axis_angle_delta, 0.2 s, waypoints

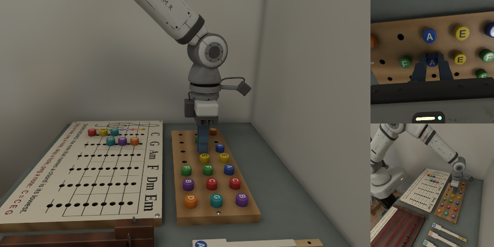R 661 150 15, -1 0 -100, 0 -100 0, 21. Camera 571 -434 305, 8 93 -37, 100 -7 2

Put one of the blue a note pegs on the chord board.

position: -0.3 0.0 1.9; gripper: 1.2
